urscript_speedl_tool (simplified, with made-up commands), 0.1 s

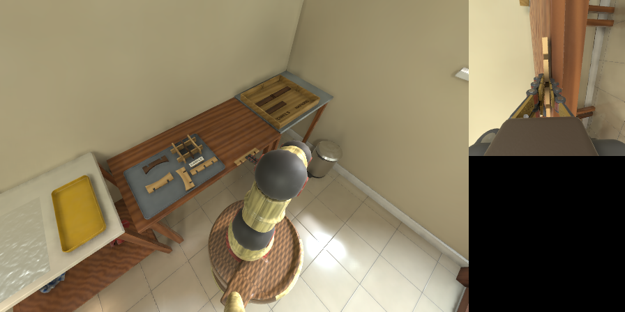R 100 948 635, -60 23 76, 15 97 -18, 9. Base. Camera 965, 0 82 57, 100 0 0

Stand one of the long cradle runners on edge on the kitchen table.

speedl(in_tool([-0.001, -0.082, -0.008, -0.34, -0.27, -0.36]), a=5)
rq_move(254)
set_base([0.000, 0.000, 0.00])
